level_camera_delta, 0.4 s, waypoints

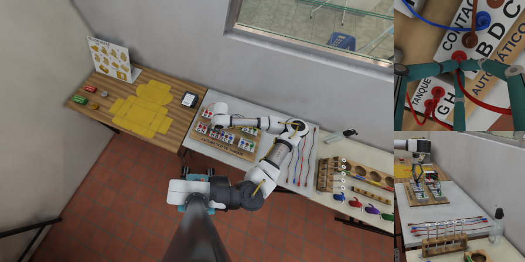R 130 965 384, 0 100 0, -39 0 -92, 4, tips 0 -8 199, 6 4 199, -8 5 200. Base. Camera 1057, 0 93 36, 100 0 0

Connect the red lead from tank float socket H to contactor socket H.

R500508498500500500496t500506499i499499501m503493498 B500500500
